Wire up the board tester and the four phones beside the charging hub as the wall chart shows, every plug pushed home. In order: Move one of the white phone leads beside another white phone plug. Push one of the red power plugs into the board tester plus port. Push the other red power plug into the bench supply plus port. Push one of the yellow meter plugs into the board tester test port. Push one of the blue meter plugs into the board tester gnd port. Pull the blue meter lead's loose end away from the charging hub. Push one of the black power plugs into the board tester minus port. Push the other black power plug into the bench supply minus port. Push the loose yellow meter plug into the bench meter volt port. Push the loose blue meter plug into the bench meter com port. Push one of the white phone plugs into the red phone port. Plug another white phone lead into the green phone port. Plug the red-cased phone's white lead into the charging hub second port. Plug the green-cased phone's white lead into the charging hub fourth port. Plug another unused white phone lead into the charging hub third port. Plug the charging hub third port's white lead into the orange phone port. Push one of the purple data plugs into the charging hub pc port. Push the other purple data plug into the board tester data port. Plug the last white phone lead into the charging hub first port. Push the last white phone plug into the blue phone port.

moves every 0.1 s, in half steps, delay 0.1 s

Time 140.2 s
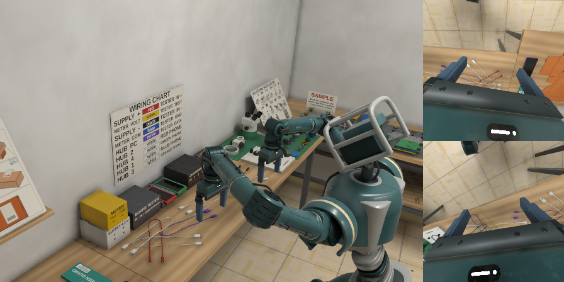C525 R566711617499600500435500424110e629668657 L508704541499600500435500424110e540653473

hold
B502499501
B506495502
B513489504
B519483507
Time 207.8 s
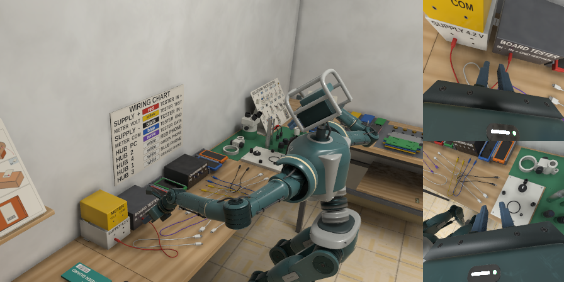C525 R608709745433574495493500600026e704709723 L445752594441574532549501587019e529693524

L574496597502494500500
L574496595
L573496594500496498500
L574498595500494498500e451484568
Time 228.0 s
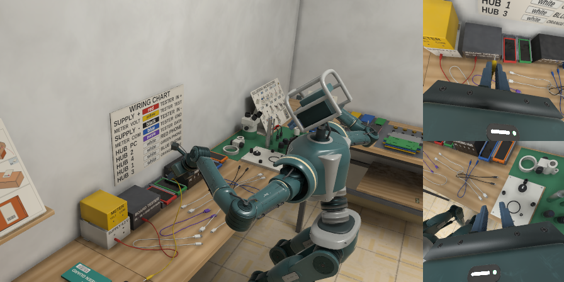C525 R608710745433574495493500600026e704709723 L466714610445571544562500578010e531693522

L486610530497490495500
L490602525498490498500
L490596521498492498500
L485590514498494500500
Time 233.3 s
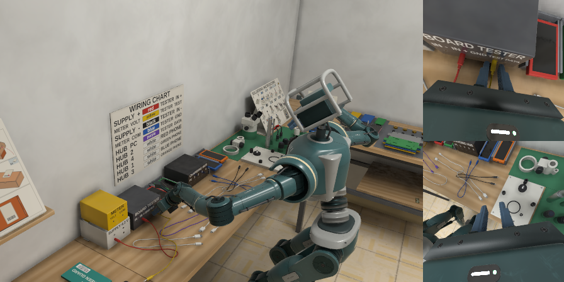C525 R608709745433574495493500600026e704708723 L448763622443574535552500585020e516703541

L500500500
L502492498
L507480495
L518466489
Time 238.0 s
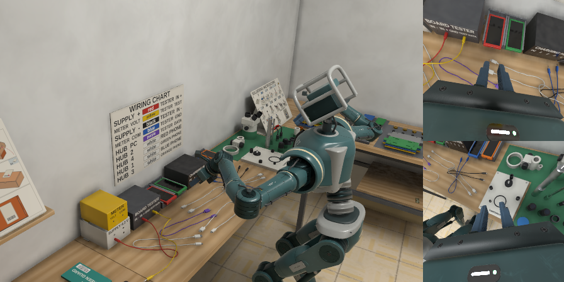C525 R619709762433574495493500600026e714708739 L489733636443574535553500585020e538695542

L550528608e427514599
L550528608
L548524608500502502500
L548526608
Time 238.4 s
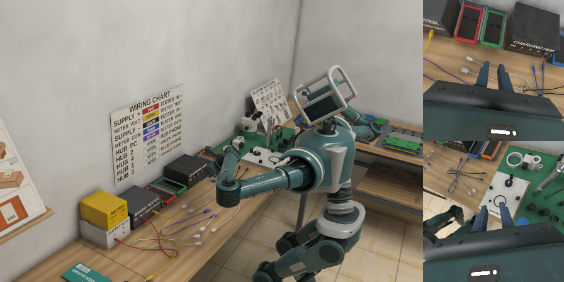C525 R619710762433574495493500600026e714708739 L499739659444574536553500585020e523699562

L548528608e466520622
L548528608e478516624
L548528608502502500500
L548532606
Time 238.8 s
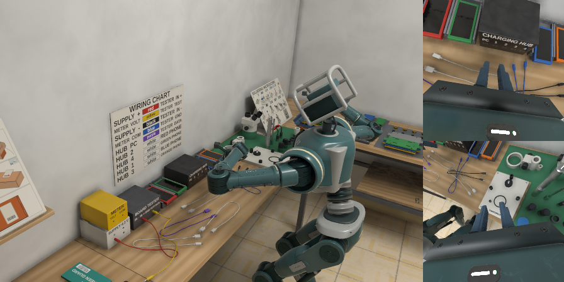C525 R619710762433574495493500600026e714708739 L510746686444574536554500584020e515705596

L544534595500502500500
L538536584
L532542571
L526542560e520520558
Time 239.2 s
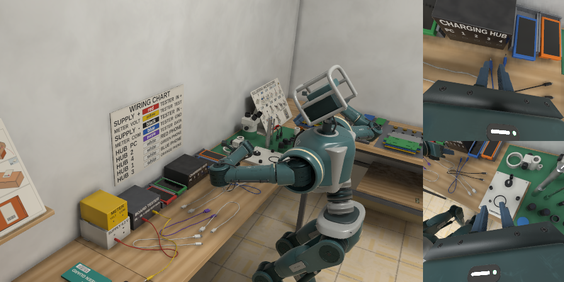C525 R619710762433574495493500600026e714708739 L517752703444574536555500584020e517709613

L517534540e515512539
L510522524
L506512511
hold
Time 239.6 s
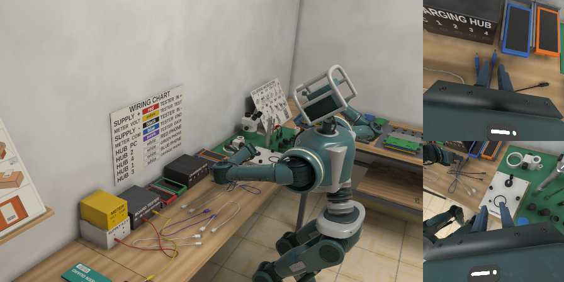C525 R619710762433574495493500600026e714708739 L520759711444574536555500584020e520713623

hold
hold
hold
L493508505
L484516511
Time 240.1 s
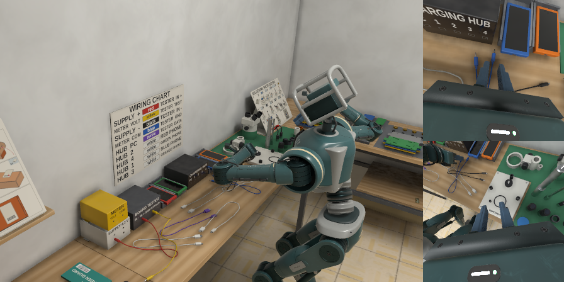C525 R619710762433574495493500600026e714708739 L520760712444574536555500584020e521713624

L474528518500498500500
L470534521
L476534518
L484528511
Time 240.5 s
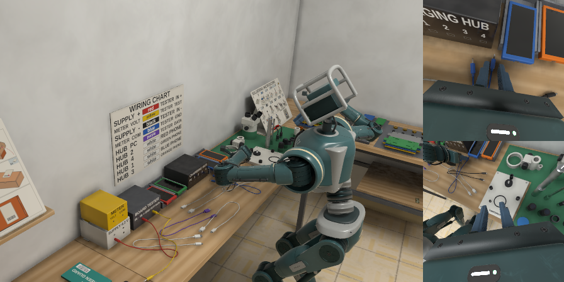C525 R619710762433574495493500600026e714708739 L515766715444574536554500584020e522715625

L491524506502498500500
L495520503
L498512502500500500500
hold
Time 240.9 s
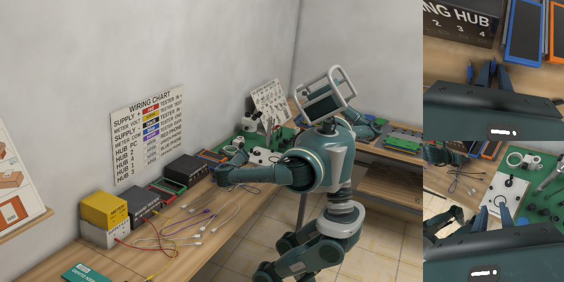C525 R619709762433574495493500600026e714708739 L513770716443574536553500585019e523718626

hold
L498506500500500500481
hold
hold
hold
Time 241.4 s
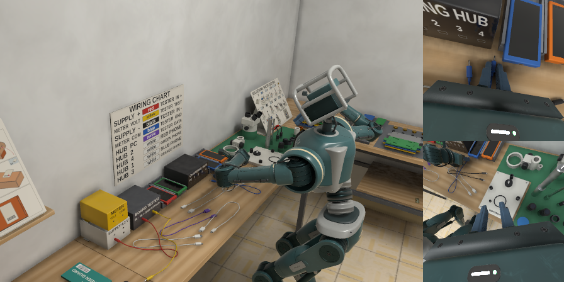C525 R619710762433574495493500600026e714708739 L513770717443574536554500584010e523718626

hold
hold
L498500498
L498492498
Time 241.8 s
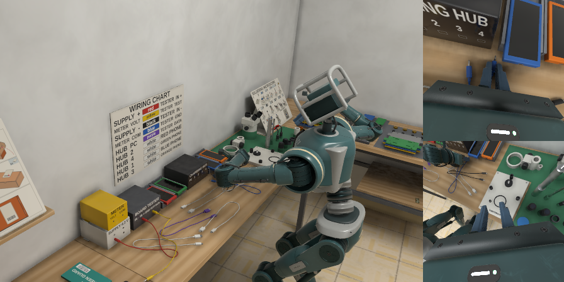C525 R619710762433574495493500600026e714708739 L513770717443574537554500584010e523718626

L502478498498502500500
L508464499500504500500
L515456497500506500500
L519450495500508500500
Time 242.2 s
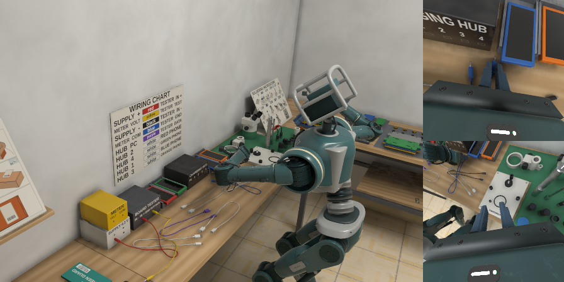C525 R619710762433574495493500600026e714708739 L514764716444574537555500583010e522716626

L519442493500508500500
L519434495500508500500e487462492
L523426494500512500500e487456492
L525414494502516502500
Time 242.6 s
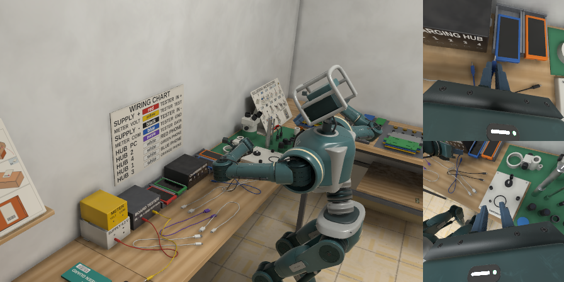C525 R619710762433574495493500600026e714708739 L519751715447574541561500579010e520710624

L532404492504520503500
L536400490502522502500
L534396492502520502500
L532394493504520503500
